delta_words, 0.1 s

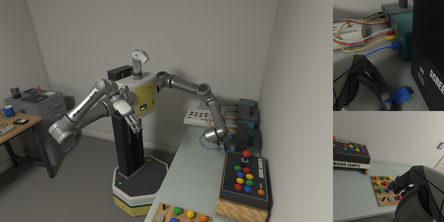R -175 571 933, 25 97 3, 55 -11 -83, 104, tips 9 -10 133, 25 112 135, 7 113 135, -11 113 131. L 390 900 1141, 45 89 -9, -20 0 -98, 19, tips 16 -25 122, 17 -74 123, 7 -47 80, -11 -44 71. Base. Camera 904, -1 47 88, 100 1 0

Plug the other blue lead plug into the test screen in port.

R right 0 tipaway 0t500500500 L right 2 down 1 ccw 3 open 2t499501500i500500500m500500500r500500500 B500500500
